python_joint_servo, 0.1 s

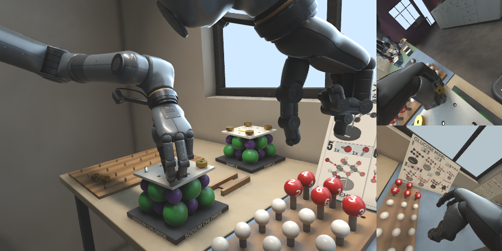R joints 47 111 -71 133 46 -49 86, 501 -400 243, 0 0 -100, 92 -40 0, 40, tips 17 8 124, 27 84 125, 6 44 75, -13 40 67. L joints 61 30 -73 102 82 -53 -27, 441 -126 131, 0 0 -100, 22 98 1, 18, tips 17 -30 123, 25 -65 125, 6 -65 124, -13 -41 61. Torso joints 733. Base. Camera 174 -570 329, 57 80 -20, 80 -59 -8
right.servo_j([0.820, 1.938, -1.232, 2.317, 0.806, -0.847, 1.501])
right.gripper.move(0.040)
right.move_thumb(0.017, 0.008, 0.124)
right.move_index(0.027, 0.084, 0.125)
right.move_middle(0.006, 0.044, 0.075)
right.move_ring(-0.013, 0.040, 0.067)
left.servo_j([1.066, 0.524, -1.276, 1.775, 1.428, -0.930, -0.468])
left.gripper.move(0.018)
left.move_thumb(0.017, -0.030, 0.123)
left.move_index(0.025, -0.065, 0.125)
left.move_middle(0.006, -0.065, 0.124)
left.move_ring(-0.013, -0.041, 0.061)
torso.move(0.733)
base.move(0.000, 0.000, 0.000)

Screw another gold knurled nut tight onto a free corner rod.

right.servo_j([0.821, 1.937, -1.232, 2.316, 0.809, -0.847, 1.498])
right.gripper.move(0.039)
right.move_ring(-0.013, 0.041, 0.067)
left.servo_j([1.140, 0.385, -1.222, 1.524, 1.746, -1.192, -1.074])
left.gripper.move(0.003)
left.move_thumb(0.019, -0.046, 0.118)
left.move_index(0.024, -0.055, 0.122)
left.move_middle(0.006, -0.059, 0.121)
left.move_ring(-0.013, -0.041, 0.059)
